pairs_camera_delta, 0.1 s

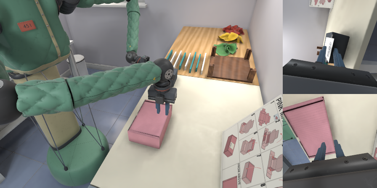R 95 76 803, 9 80 60, 93 15 -34, 28. L 97 -165 1231, 80 47 -37, -13 74 66, 24. Base. Camera 699, -6 -79 -61

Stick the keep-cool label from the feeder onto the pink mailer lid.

R: position x=+0 y=+0 z=+0 rotation rx=+0.0 ry=+0.0 rz=+0.0 | L: position x=+0 y=+0 z=+1 rotation rx=+0.0 ry=-0.2 rz=+0.2 grip=-24 | base forward=+0 left=+0 turn_left=+0.0
